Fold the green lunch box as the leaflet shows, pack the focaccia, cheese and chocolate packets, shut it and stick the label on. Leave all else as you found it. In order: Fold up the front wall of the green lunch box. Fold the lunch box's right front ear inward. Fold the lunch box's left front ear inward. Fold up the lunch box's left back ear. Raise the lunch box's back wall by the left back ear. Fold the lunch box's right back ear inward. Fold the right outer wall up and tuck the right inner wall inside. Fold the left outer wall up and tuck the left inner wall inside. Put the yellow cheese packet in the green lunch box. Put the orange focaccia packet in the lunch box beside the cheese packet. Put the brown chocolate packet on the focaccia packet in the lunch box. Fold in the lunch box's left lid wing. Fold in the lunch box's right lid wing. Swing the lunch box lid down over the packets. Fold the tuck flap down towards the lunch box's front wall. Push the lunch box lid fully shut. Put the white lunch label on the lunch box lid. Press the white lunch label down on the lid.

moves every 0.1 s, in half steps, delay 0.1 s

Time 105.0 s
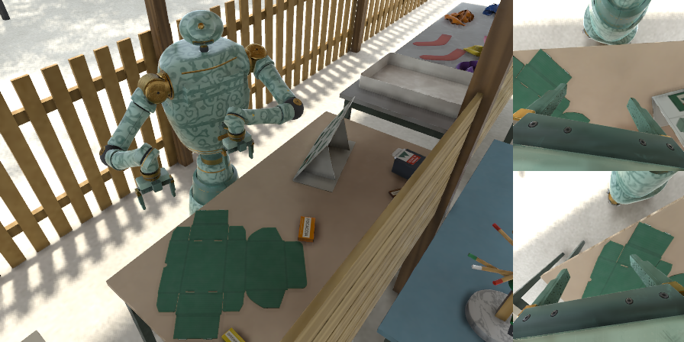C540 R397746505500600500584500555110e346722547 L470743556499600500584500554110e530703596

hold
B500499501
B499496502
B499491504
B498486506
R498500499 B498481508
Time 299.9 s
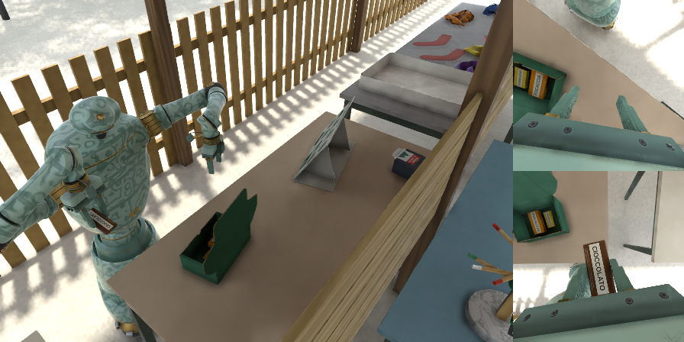C540 R372704443518598489451500413042e312686411 L447740545500600500532500595069e446694617

R503546499e508544490 L501546498e514548497
R500538500e507538492 L500538500e511542498
R497530501e507532494 L497530501e511538500
R497528501e507530494 L497528501e511534500
R499528502499500502500e508530495 L500526500e509534499
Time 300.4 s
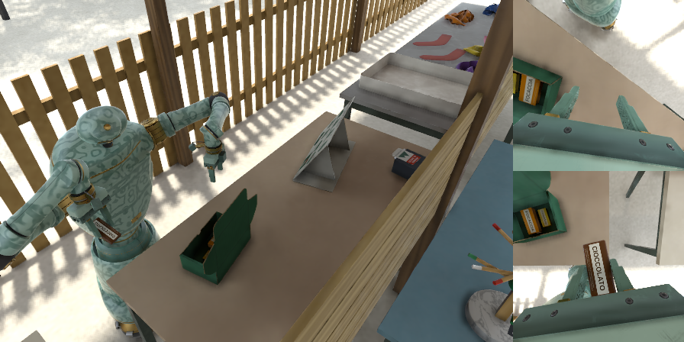C540 R373714442518598490451500413042e314697408 L448751545499600501532500595069e450706617

R499534502e511538494 L500534500e513542499
R497540501e510546491 L497540501e516552498
R496534500e510544491 L497534501499500497500e516552498
R495516502499500497500e506528496 L497516503e509536499
R494502504 L497502503
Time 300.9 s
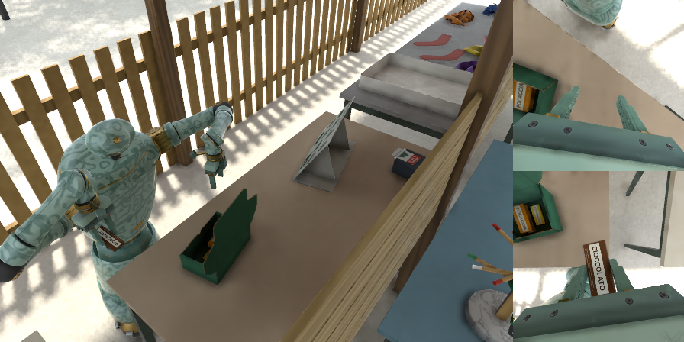C540 R372724442517598490451499413042e317708406 L448761545500600500532500595069e454719616

hold
hold
hold
hold
R535514520499500497500
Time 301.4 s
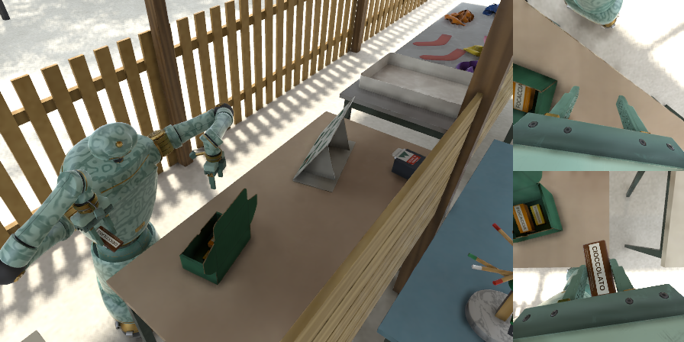C540 R372724443518598489451500413042e317708406 L447760545500600500532500595069e454719616

R571528538496500494500
R592538546497500492500
R590538545497500490500
R587538546497500490500
R587538546495500492500
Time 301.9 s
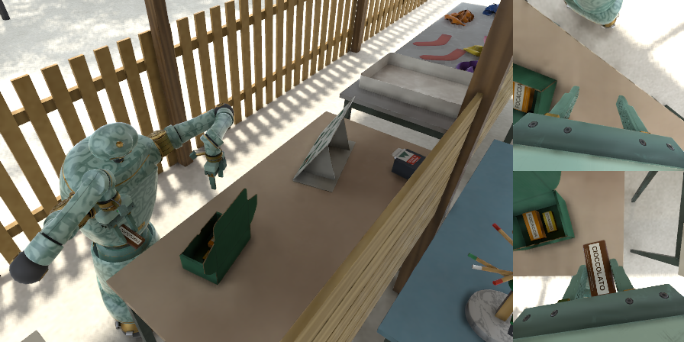C540 R388731451522597487450499413042e335708407 L447761545500600500532500595069e454719616

R589538547495500492500
R589536547497500490500
R589536547497500490500
R590536545495500490500
R590538545495498490500
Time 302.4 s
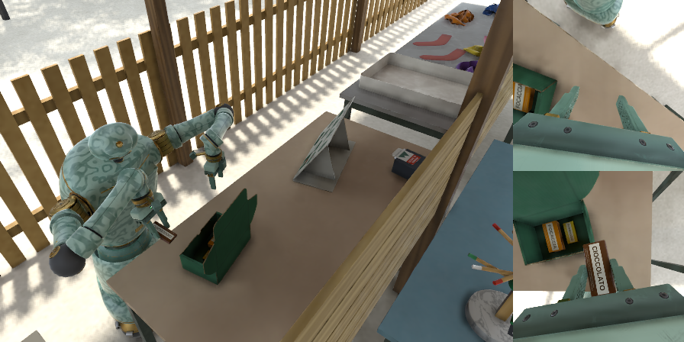C540 R411741463528594483450500413042e358711414 L447761545500600500532499595069e454719616

R587538546495498490500
R585536546495500490500
R583536545495500490500
R583540547497500490500
R584546549497500490500
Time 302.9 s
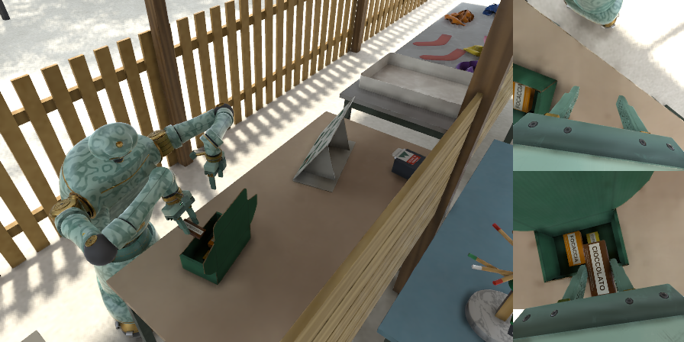C540 R434751474535591479450500413042e376715425 L447761545500600500532500595069e454719616

R582550553495500490500
R573548550495500492500e547514561
R545530532e524502537
hold
hold
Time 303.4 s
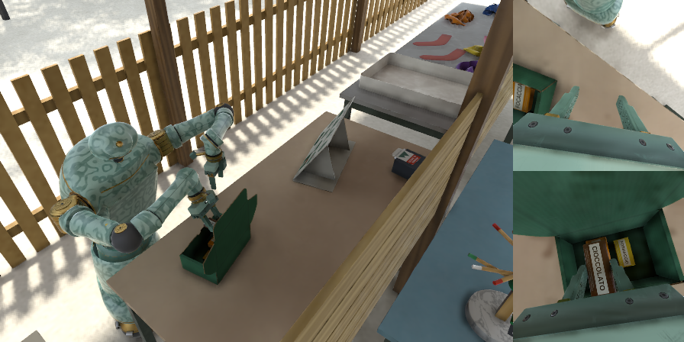C540 R452762486540588476450500413042e389719439 L447761545500600500532500595069e454719616

R501500498499500497500
hold
hold
R507532494
R517566489501498498500e504532495
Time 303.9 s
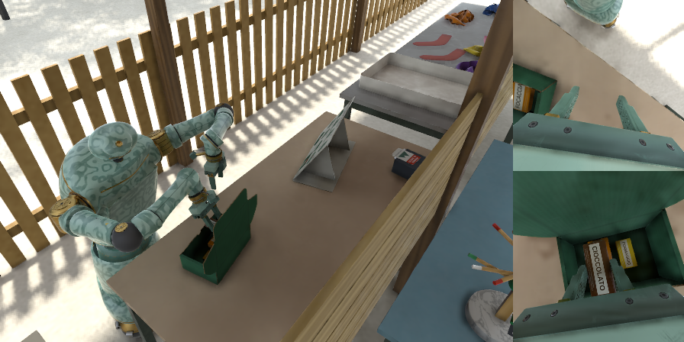C540 R453762486542588476450500413042e389719440 L447761545500600500532500595069e454719616

R520580486e504536495
R518570488
R514550491
R514534492e505518504
R508516497e503502503
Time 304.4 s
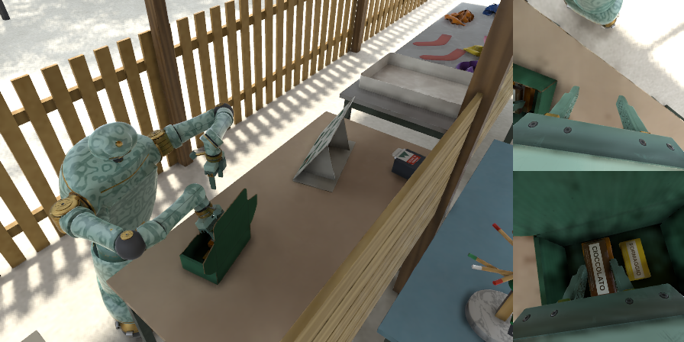C540 R457779483542588476451500413042e390728439 L447761545500600500532500595069e454719616

hold
hold
hold
R498500499500500500509 L516484491500484500497
L533470481500470500500
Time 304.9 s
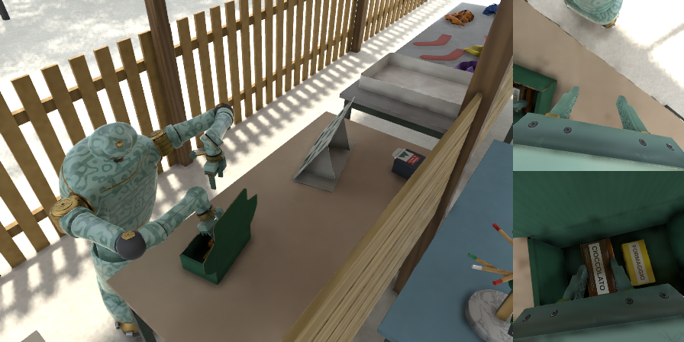C540 R458781483543587476451500413042e390728439 L447761545500600500532500595069e454719616

L542464473500462500500
R497492501 L542466473500462500497
R491458507 L544466476500462500500
R483424511 L543464478499462497497
R476410506500498500500 L541464477499462497500
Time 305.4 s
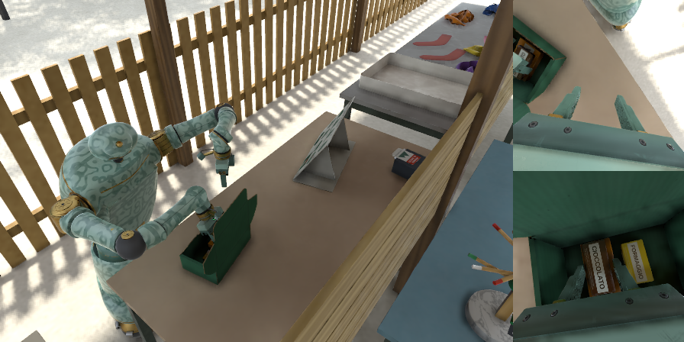C540 R458779483543587476451500413051e390726439 L458753539499600501501499600063e455715610

R472416496499494502500 L542464475500464500497
R471438480500484506500 L542466473500464500500
R470456467500472511500 L540466473499462497497
R467470457499466513500 L536468469501462498500
R467472453499464513500 L533468465500462500497
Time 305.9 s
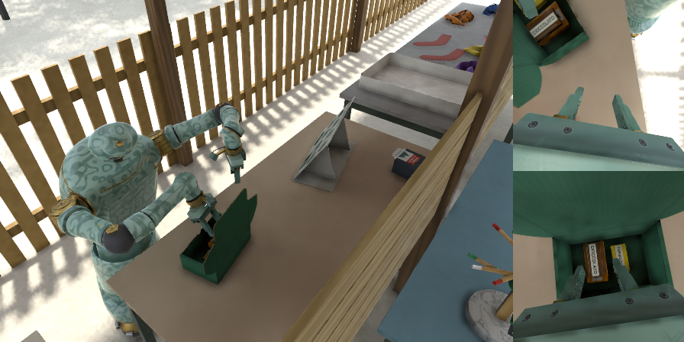C540 R451760480542589481461499408051e384715433 L469744533500600500467500595054e456709601

R465474452499464513500 L528470459500462500500
R465474452499466513500 L527472457499462497500
R465474452498466512500 L524474454499462497500
R466472450498464512500 L521474450498464499500
R464472450499464513500 L519476450500464500500
